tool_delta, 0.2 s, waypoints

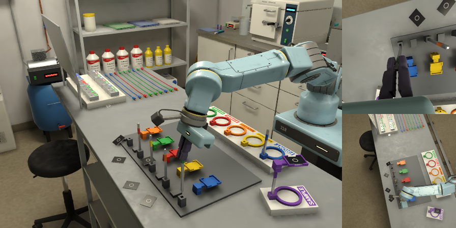R 24 434 655, -27 95 -15, -50 -1 86, 5. Base. Camera 612, 0 44 90, 100 1 0

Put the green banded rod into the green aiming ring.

R482525488500500500495
